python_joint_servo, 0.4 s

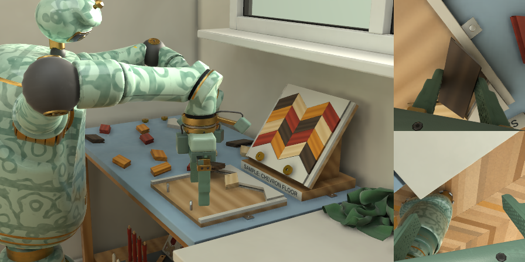R joints -4 115 20 118 142 -97 64, 417 -382 215, 0 0 -100, 0 -100 0, 110. L joints 115 34 -118 99 120 -80 55, 521 173 58, -1 0 -100, 49 87 0, 43. Torso joints 232. Base. Camera 280 -1358 628, 13 95 -29, 99 -13 0
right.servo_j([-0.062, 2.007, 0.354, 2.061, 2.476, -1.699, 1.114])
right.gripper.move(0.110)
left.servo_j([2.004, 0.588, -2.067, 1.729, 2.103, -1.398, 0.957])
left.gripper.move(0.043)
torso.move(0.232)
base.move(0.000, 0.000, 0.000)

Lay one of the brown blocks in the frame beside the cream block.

right.servo_j([-0.064, 2.006, 0.354, 2.060, 2.475, -1.697, 1.112])
left.servo_j([1.995, 0.550, -2.072, 1.692, 2.094, -1.378, 0.987])
left.gripper.move(0.030)
